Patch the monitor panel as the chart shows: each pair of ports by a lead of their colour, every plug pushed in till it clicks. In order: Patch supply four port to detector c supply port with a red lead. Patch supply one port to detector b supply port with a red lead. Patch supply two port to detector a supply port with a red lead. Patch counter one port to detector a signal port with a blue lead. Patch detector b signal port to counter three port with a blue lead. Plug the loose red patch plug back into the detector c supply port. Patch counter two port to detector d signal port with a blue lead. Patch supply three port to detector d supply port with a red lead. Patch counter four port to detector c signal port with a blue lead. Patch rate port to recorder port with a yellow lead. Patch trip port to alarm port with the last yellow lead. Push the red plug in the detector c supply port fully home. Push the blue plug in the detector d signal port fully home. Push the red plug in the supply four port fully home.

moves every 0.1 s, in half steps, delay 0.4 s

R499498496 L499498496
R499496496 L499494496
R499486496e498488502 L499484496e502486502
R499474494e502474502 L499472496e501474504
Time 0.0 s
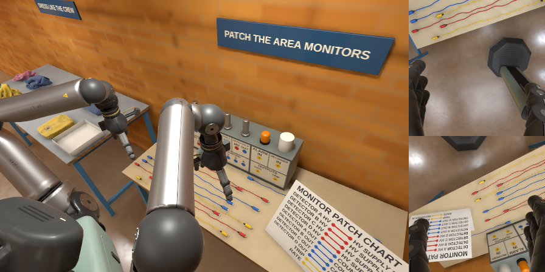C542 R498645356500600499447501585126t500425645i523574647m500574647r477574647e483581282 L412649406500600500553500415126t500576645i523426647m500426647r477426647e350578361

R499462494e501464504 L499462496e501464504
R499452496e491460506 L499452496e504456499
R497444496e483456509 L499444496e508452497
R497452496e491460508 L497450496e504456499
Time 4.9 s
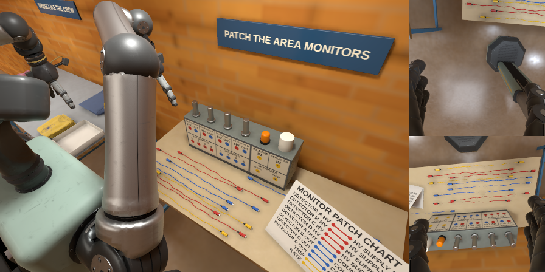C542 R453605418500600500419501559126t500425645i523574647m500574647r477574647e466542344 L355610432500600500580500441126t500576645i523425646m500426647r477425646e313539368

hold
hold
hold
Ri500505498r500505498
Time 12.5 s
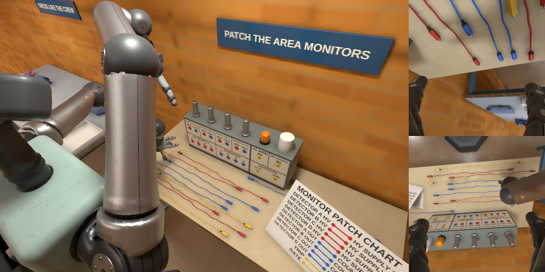C542 R452605419501600499419501559126t500424645i523601630m500574647r477601630e466542344 L416729476480582554409505459126t500576645i523398629m500426647r477398629e382613442

hold
L499496496
L499494494
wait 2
R511516492502504500500t500501500i500501499m500499500r500501499e524500498 L502500500t500499500m500501500
R523534490504508497500t500504500m500496500e554500493 L502504500500498500500t500496500m500505500e498516500
R538556487508514497500t500508500m500492500e575502487 L504506499t500492500m500508500e494522499
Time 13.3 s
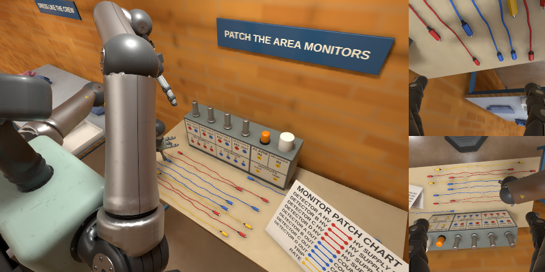C542 R452605419501600499419501559126t500424645i523601630m500574647r477601630e466542344 L416728475480582554409505459126t500576645i523398629m500426647r477398629e382613442

R550574485510520496500t500510500m500490500e582506482 L504506501500498500500t500490500m500510500e494522499
R556590482511522494500t500511500i500502498m500490500r500502498e583518488 L504508501t500489500m500510500e496522499
R558594482511524494500t500509500m500490500e581530498 L502510502502498500500t500491500m500510500e498522498
R558596482511526492500t500507499m500490499 L503514506502496498500t500493500m500511500e500522498
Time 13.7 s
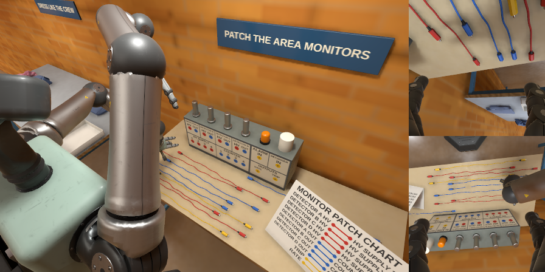C542 R454609418502600500421501561126t500426645i523601631m500572647r477601631e471542343 L416729475480582554409505459126t500574645i523398629m500428647r477398629e382614442

R560596481511526492500t500506499m500489499 L505516505500496498500t500494500m500511500e505526495
R560598481509524492500t500506500m500489500 L505516505500496500500t500494499m500511500
R562596481508524490500t500507500m500489498 L507518505502496500500t500493499m500511496
R562598481508524490500t500508500m500489493 L507522507502496498500t500493499m500511492
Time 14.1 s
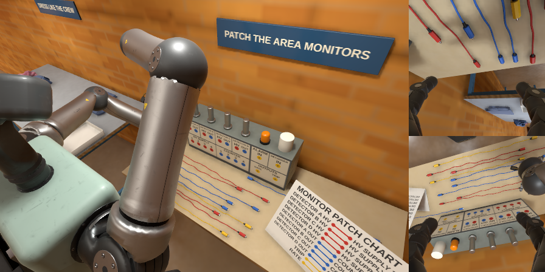C542 R466628416506600507432499573104t500438646i523600631m500560647r477600631e489545340 L417731476479582554410505457104t500562646i523398629m500440647r477398629e381618442

R560594481508524490500t500509500m500489489 L507522507502494498500t500492500m500511488e509530492
R562598481508526488500t500509498m500489486 L508524509502494498500t500491498m500510487e507538491
R560594483508524488500t500509495m500490490 L505524507500494500500t500491495m500510491e510532490
R558594482506524489500t500509492m500490495 L505522507500494500500t500491492m500510496
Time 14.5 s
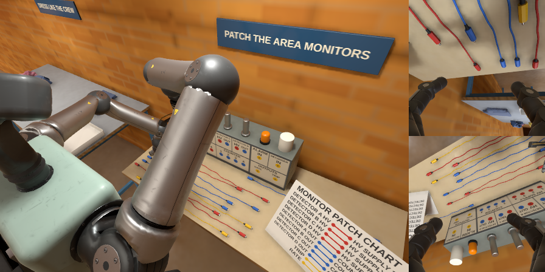C542 R479649412515598511447498585084t500444645i523600631m500546646r477600631e502554341 L418735478478582553411506454083t500555645i523398629m500454646r477398629e382623441

R560596481506524489500t500509490m500490499 L507522507502494498500t500491489m500510499
R560594483506524489500t500509488m500495500 L507522505502494498500t500490488m500505500
R560596481506526489500t500510491m500495500e526586522 L505520505t500490491m500504500
R560598481506526489500t500508494m500498500e524590520 L505520503500494500500t500491495
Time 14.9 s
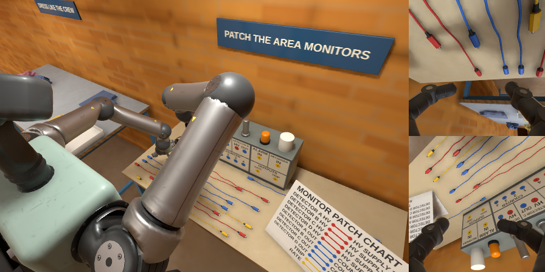C542 R493671409524596513463496593059t500454644i523600631m500531632r477600631e509565344 L420741480477582553413507450060t500546644i523398629m500469632r477398629e384629439

R562598481504526487500t500507498e521598517 L505518503500494500500t500493499m500502500
R560596483504524487500t500506500e515596514 L505516503502494500500t500494500
R559598479502524487500t500506501e505596515 L503516504502494500500
R558594482502524487500t500505499i500502498m500495498r500502498e495590517 L503514504500494498500t500495499i500501501m500505498r500501501
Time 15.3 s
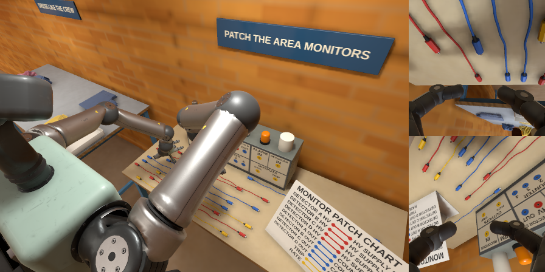C542 R506692406534593511481495598039t500467631i523600631m500523631r477600631e514580349 L421746482475582552416508447039t500533630i523398629m500477631r477398629e387634437

R558594484502524487500t500501500m500499500e492594510 L502516502500494498500t500499500i500500499m500501500r500500499
R560598481502526487500m500499500e490608504 L500514502500494500500t500501500m500501499
R558596482502526487500t500501501i500504496m500502501r500504496e484608501 L502512500500496500500t500499501m500498501
R554592486502524487500t500501500i500504496r500504496e472608501 L502512500500496500500i500496496r500496496
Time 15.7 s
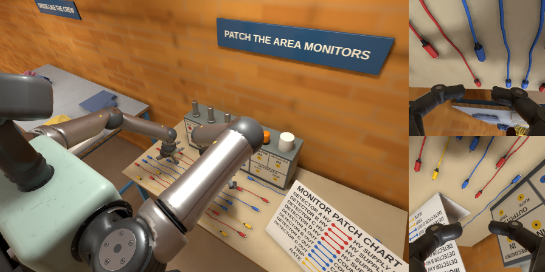C542 R519713403544589506499494600030t500474629i523600631m500522631r477600631e517600352 L422751484472581551418508443030t500526629i523398629m500479631r477398629e391638434

R547588490500524490500e454604506 L500510502502496500500t500498500i500496496r500496496
R534580496501524494500e439600511 L500508500502496500500m500499500
R523570502501522496500e423594513 L500508498500496500500
R513554506502518498500e415582515 L498504498
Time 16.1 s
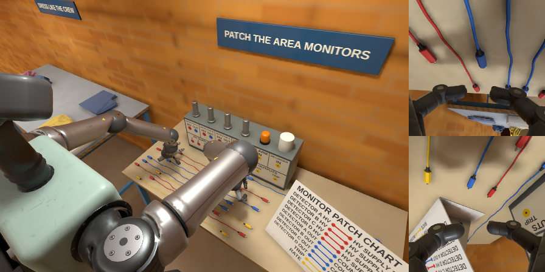C542 R532735399553585497518493598027t500476629i523600632m500520630r477600632e515622353 L423754485471582550421508439027t500525629i523401632m500480630r477401632e394642432

R505538505500514500500e412568509 L498502500500498500500
R500516502e441540508 L500500498
R499504494 Li500496496r500496496
hold
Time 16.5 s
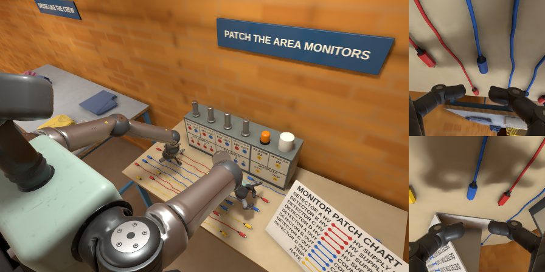C542 R541753398556582486535492593027t500477629i523600632m500521631r477600632e504642355 L423757485469582549423509437027t500523629i523401632m500479631r477401632e397644429

hold
Li500496496r500496496
hold
hold
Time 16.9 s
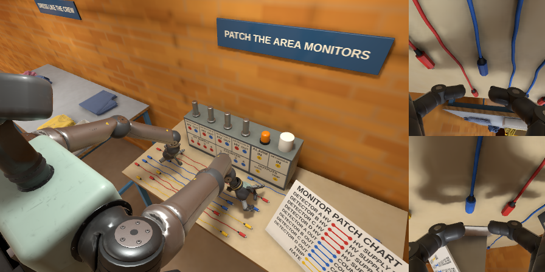C542 R542758400555582483541492591027t500477629i523600632m500521631r477600632e492651356 L423758485469582549423509436027t500523629i523401632m500479631r477401632e398645428

L496496499i500496496r500496496
hold
hold
Li500496496r500496496
hold
